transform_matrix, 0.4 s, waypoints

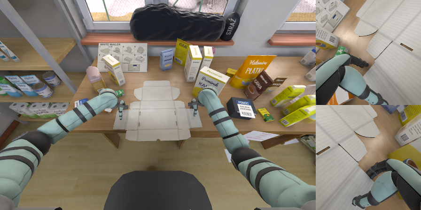R 533 -221 782, -27 0 -96, 96 0 -27, 58, tips 13 5 105, 18 76 105, 4 74 105. L 518 218 784, -26 0 -97, -97 0 26, 81, tips 13 9 104, 18 -88 105, 4 -97 103. Base. Head 0 48. Camera 127 0 1396, 59 0 -81, 0 -100 0
right matrix: 0.003 0.962 -0.274 0.533 1.000 -0.003 0.003 -0.221 0.002 -0.274 -0.962 0.782; gripper: 0.058; thumb: 0.013 0.005 0.105; index: 0.018 0.076 0.105; middle: 0.004 0.074 0.105
left matrix: 0.001 -0.966 -0.258 0.518 -1.000 -0.001 0.000 0.218 0.000 0.258 -0.966 0.784; gripper: 0.081; thumb: 0.013 0.009 0.104; index: 0.018 -0.088 0.105; middle: 0.004 -0.097 0.103
base: 0.000 0.000 0.000
head: 0.002 0.839

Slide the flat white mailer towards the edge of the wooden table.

right matrix: 0.004 0.959 -0.282 0.520 1.000 -0.004 -0.001 -0.222 -0.003 -0.282 -0.959 0.782; gripper: 0.055; index: 0.018 0.071 0.105; middle: 0.004 0.073 0.105
left matrix: 0.001 -0.964 -0.267 0.506 -1.000 0.000 -0.002 0.219 0.002 0.267 -0.964 0.784; thumb: 0.013 0.009 0.103; middle: 0.004 -0.091 0.105
base: -0.051 0.001 0.001
